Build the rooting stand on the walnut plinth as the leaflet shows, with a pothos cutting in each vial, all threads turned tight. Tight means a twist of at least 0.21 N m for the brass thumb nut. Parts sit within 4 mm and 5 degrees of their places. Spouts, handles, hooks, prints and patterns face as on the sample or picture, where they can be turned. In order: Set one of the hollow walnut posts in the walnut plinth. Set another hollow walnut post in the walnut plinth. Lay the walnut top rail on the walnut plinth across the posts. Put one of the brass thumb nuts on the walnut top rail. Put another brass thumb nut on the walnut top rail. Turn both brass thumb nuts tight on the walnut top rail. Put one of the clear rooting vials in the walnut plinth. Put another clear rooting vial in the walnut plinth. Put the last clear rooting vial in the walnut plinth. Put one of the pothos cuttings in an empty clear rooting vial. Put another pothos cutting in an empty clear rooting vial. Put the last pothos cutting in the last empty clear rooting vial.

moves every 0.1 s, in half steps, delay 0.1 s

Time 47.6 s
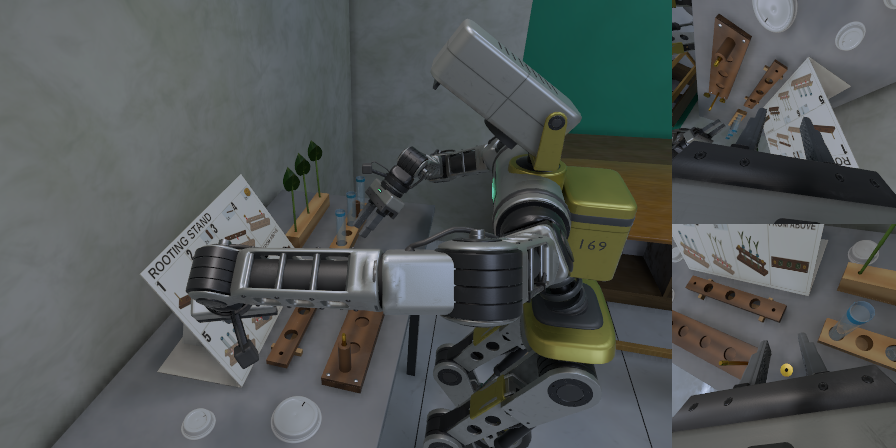C532 R504654491438576483474500597039e568642556 L455625382493582557401500489048e530576339

R511510615502532500500
R513512614502532500500
R515514614500532500500
R517516613500532500500
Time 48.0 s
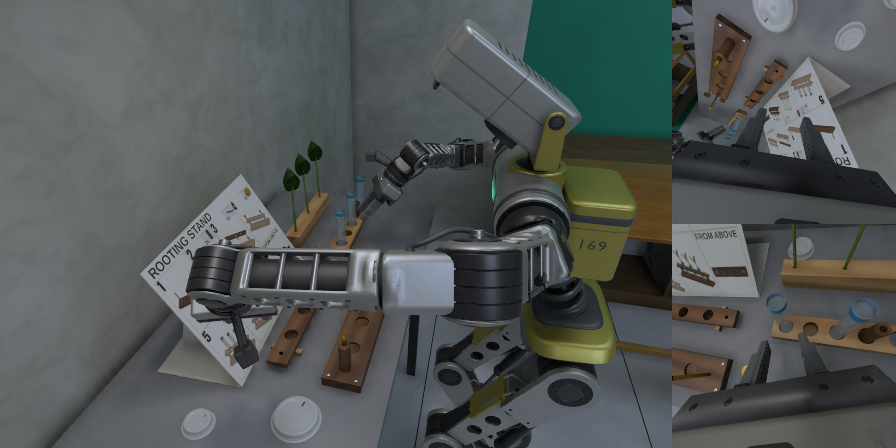C532 R506656515435576498497500600039e586637566 L455625382493582557401500489048e530576339

R516518611500530500500
R518520609500530500500
R518522601500528500500
R507528581502522500500
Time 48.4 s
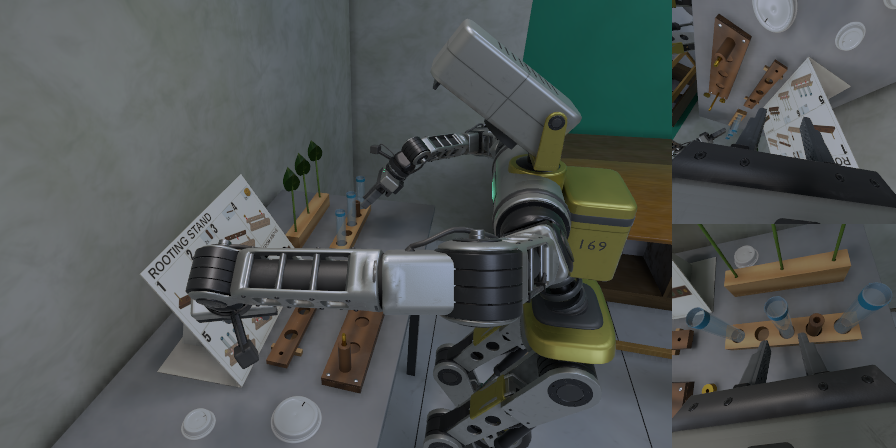C532 R510660539437576512520500598039e603628571 L455625382493582557401500489048e530576339

R494532555502516500500
R488528529
R491516513
R495508503500500500500
